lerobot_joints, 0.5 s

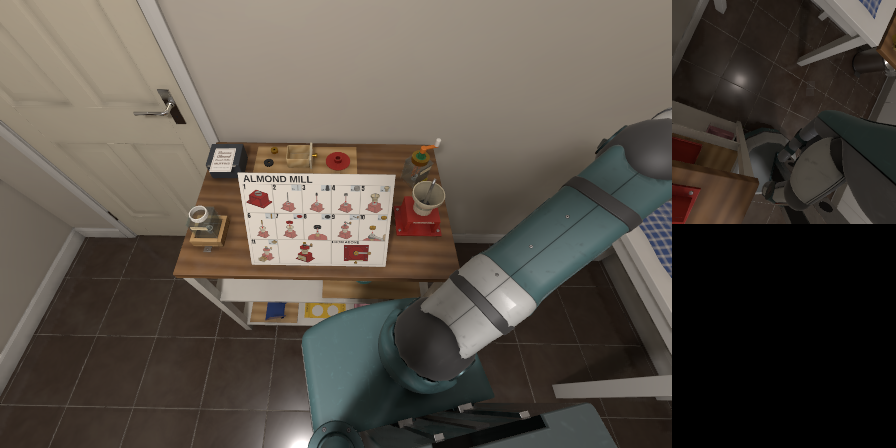R joints 66 48 73 76 57, 304 -467 1074, 24 71 -66, -51 -49 -71, 18, tips 15 24 124, 15 70 126, 6 44 74. Torso joints 767. Base. Head -12 58. Camera 7 159 1703, 51 -10 -85, -20 -98 0
{"j1.pos": 66.4, "j2.pos": 48.2, "j3.pos": 73.1, "j4.pos": 76.1, "j5.pos": 56.5, "grip.pos": 19, "thumb_x.pos": 14.8, "thumb_y.pos": 23.6, "thumb_z.pos": 124.2, "index_x.pos": 15.2, "index_y.pos": 70.3, "index_z.pos": 125.5, "middle_x.pos": 6.0, "middle_y.pos": 43.7, "middle_z.pos": 74.0, "t1.pos": 766.6, "forward.pos": 0.0, "left.pos": 0.0, "turn_left.pos": 0.0, "pan.pos": -11.6, "tilt.pos": 58.4}

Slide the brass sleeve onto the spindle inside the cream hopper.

{"j1.pos": 72.0, "j2.pos": 56.1, "j3.pos": 65.3, "j4.pos": 92.0, "j5.pos": 62.9, "grip.pos": 19, "thumb_x.pos": 14.8, "thumb_y.pos": 22.9, "thumb_z.pos": 124.4, "index_x.pos": 15.0, "index_y.pos": 70.4, "index_z.pos": 125.5, "middle_x.pos": 6.0, "middle_y.pos": 43.7, "middle_z.pos": 73.8, "t1.pos": 766.7, "forward.pos": 0.0, "left.pos": 0.0, "turn_left.pos": 0.0, "pan.pos": -11.4, "tilt.pos": 58.4}
